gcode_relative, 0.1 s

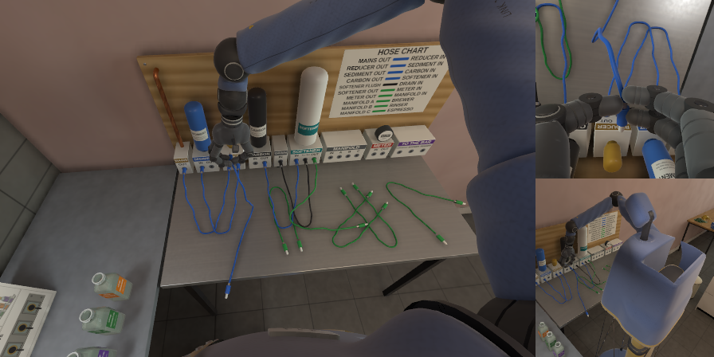R 709 22 269, 4 14 -99, -2 99 14, 0, tips 0 -14 161, 15 6 158, -15 13 161. Base. Head -9 51. Camera 135 -16 883, 62 -10 -78, -16 -99 0

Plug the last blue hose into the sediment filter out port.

G91 G1 X-0.5 Y-0.3 Z0.4 A0.0 B0.0 C0.0 S0.0
